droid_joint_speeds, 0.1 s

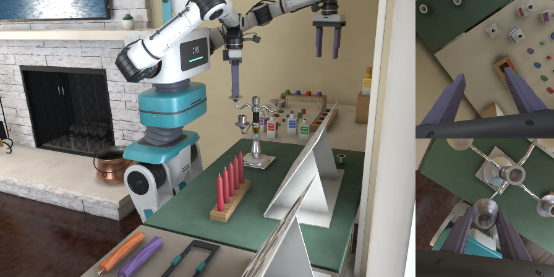R joints 127 -10 -97 99 -55 73 76, 249 119 1066, 0 -1 -100, 43 -90 0, 41. L joints 122 50 -111 53 -76 106 -112, 520 480 1159, 0 0 -100, -92 39 0, 70. Torso joints 399. Base. Camera 857 -1291 1426, -44 83 -34, 89 45 -5

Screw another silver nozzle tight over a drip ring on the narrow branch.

[-0.30, 0.01, 0.20, 0.01, -0.31, 0.25, -1.90, 0.68, -0.01, 0.01, 0.00, 0.02, 0.00, -0.01, 0.01, 0.46, 0.007, 0.000, 0.000, 0.00]
